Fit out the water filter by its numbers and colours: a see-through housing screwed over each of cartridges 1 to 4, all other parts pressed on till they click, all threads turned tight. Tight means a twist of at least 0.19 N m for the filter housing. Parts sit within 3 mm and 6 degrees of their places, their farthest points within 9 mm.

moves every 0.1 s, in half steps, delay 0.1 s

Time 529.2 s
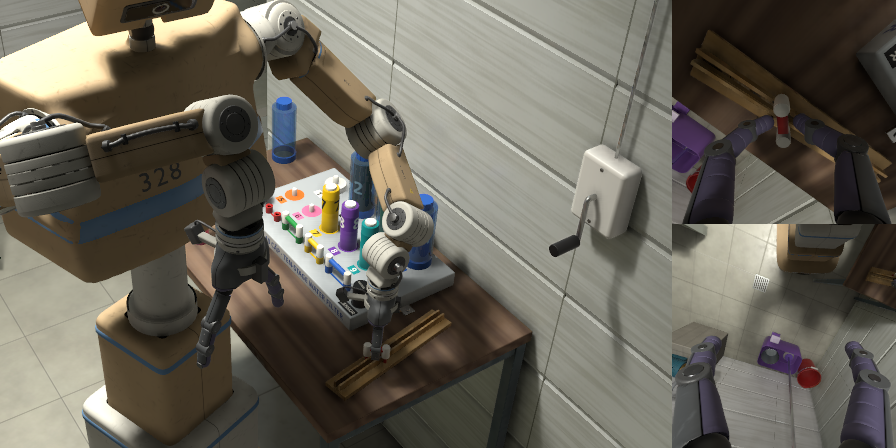C538 R477730484500600500560500580126t500426646i500574647e428654465 L532843590500600500513500599017t500517646i500483647e526746638

Lt500495500i500506500
Lt500495500i500506500
Lt500498499i500504498
Lt500494497i500511495
Lt500489494i500518491
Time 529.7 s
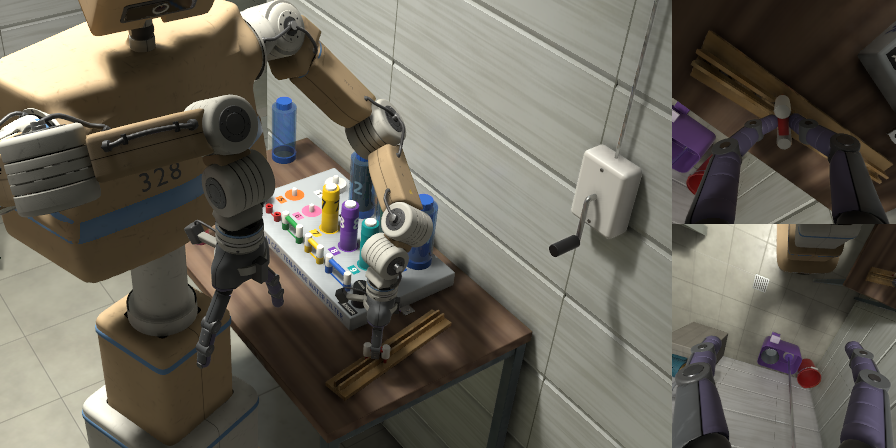C538 R477730484500600500560500580126t500426646i500574647e428654465 L532843590500600500513500599008t500512646i500488647e526746638

Lt500487494i500519491
L498494501t500487494
L498490501
L497478503
L492466506
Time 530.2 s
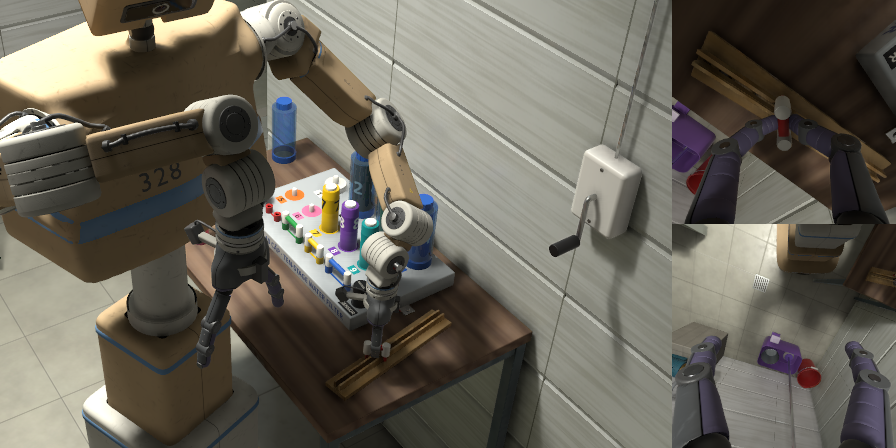C538 R477730484500600500560500580126t500426646i500574647e428654465 L532842590500600500513500599005t500511645i500489646e526746639

L482446520500508500500
L467434539500514500500
L453434558500518500500
L441444573500520500500
L432458581502520501500
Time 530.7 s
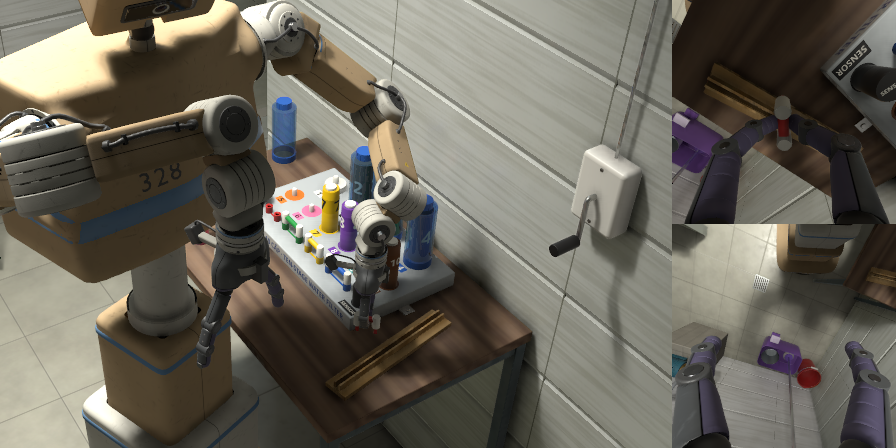C538 R477730484500600500560500580126t500426646i500574647e428654465 L525829599501600500522500597005t500511645i500489646e528741648

L429472584502518501500
L429478586501518502500
L431482587499520502500
L433484587500520500500
L434486590500518500500
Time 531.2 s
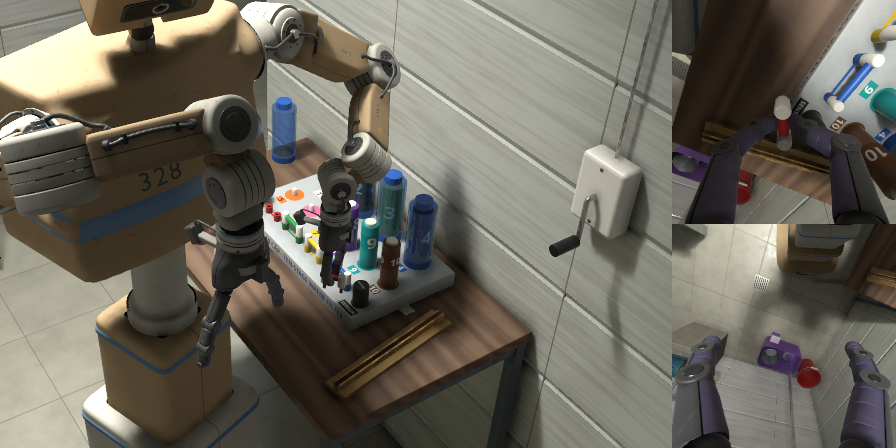C538 R477730484500600500560500580126t500426646i500574647e428654465 L508822621500600500539500592005t500511645i500489646e524732668

L438486591499518502500
L439484595499520502500
L445484595498520499500
L449484596498520499500
L454484601499520498500
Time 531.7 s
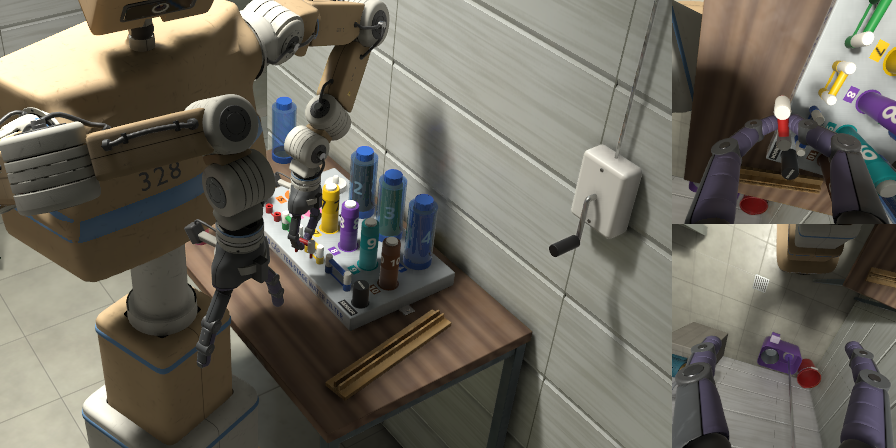C538 R477729484500600500560500580126t500426646i500574647e428654465 L493819646499600500553500585005t500511645i500489646e518714685

L460484601499518498500
L464484602499518498500
L465486605499520498500
L463490606499520498500
L466496603501518498500
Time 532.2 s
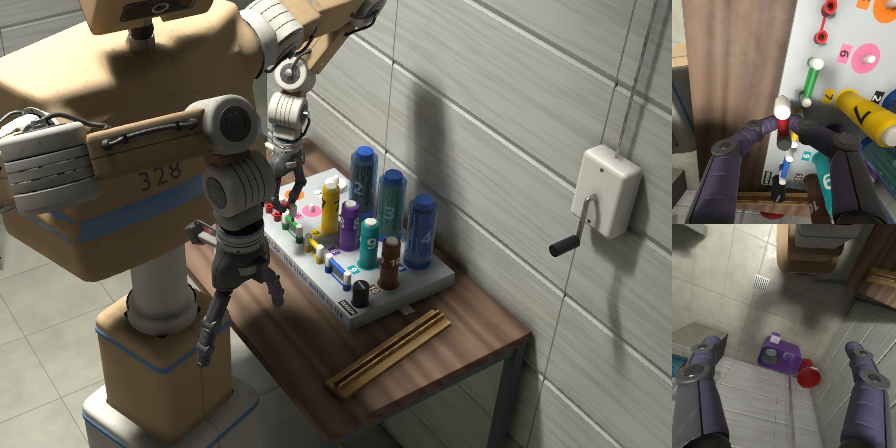C538 R477730484500600500560500580126t500426646i500574647e428654465 L483816673500600500567500574005t500511645i500489646e516703689

L466508601500518500500
L467522599500518500500
L472540579501518498500
L478550556502518499500
L488548530502516499500
